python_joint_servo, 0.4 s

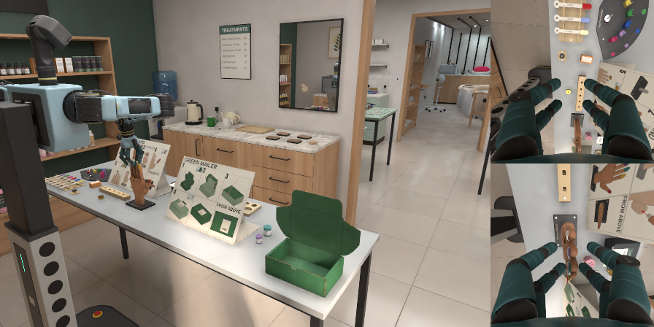R joints 86 17 -104 108 -106 75 -86, 389 14 1033, 13 4 -99, 99 0 13, 41, tips 19 -29 131, 19 29 131, -19 18 133, -19 -18 133. L joints 65 104 -68 124 -87 85 23, 336 429 1130, 0 0 -100, 100 4 0, 32, tips 19 24 131, 19 -24 131, -19 -24 131, -19 24 131. Torso joints 862. Base. Camera -560 -1363 1515, 77 57 -30, 59 -81 -1
right.servo_j([1.504, 0.301, -1.813, 1.879, -1.853, 1.311, -1.505])
right.gripper.move(0.041)
right.move_thumb(0.019, -0.029, 0.131)
right.move_index(0.019, 0.029, 0.131)
right.move_middle(-0.019, 0.018, 0.133)
right.move_ring(-0.019, -0.018, 0.133)
left.servo_j([1.133, 1.807, -1.180, 2.156, -1.512, 1.484, 0.410])
left.gripper.move(0.032)
left.move_thumb(0.019, 0.024, 0.131)
left.move_index(0.019, -0.024, 0.131)
left.move_middle(-0.019, -0.024, 0.131)
left.move_ring(-0.019, 0.024, 0.131)
torso.move(0.862)
base.move(0.000, 0.000, 0.000)

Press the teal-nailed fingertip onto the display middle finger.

right.servo_j([1.565, 0.338, -1.769, 1.960, -1.778, 1.353, -1.637])
right.gripper.move(0.103)
right.move_thumb(0.019, -0.059, 0.131)
right.move_index(0.019, 0.059, 0.131)
right.move_middle(-0.019, 0.059, 0.131)
right.move_ring(-0.019, -0.059, 0.131)
left.servo_j([1.132, 1.808, -1.181, 2.156, -1.512, 1.483, 0.410])
left.move_index(0.019, -0.025, 0.131)
left.move_ring(-0.019, 0.025, 0.132)
